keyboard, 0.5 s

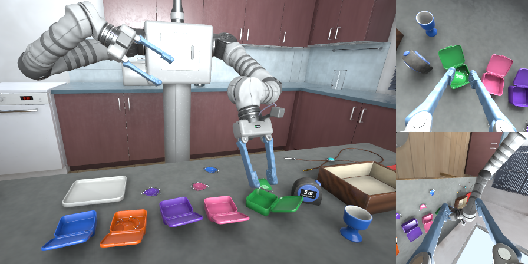R -112 33 696, 83 52 18, 40 -80 45, 70. L 177 291 472, 16 84 -51, -94 -3 -34, 37. Camera 366, 1 33 95, 100 -3 0

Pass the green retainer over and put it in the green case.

L> f8 s1 k1 l1 x5
